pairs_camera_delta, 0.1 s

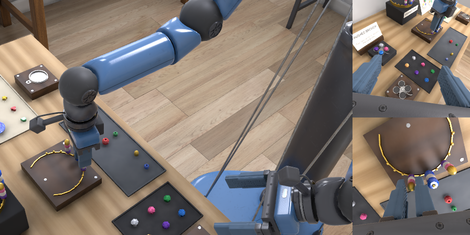R -215 92 972, -13 68 72, -48 -68 56, 17. L 93 156 757, -88 12 46, 27 -68 69, 94. Base. Camera 861, 12 -69 -72

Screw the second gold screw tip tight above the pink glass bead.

R: position x=+0 y=+0 z=+0 rotation rx=+0.1 ry=-0.4 rz=-0.5 grip=-10 | L: position x=+0 y=+0 z=+0 | base forward=+0 left=+0 turn_left=+0.0
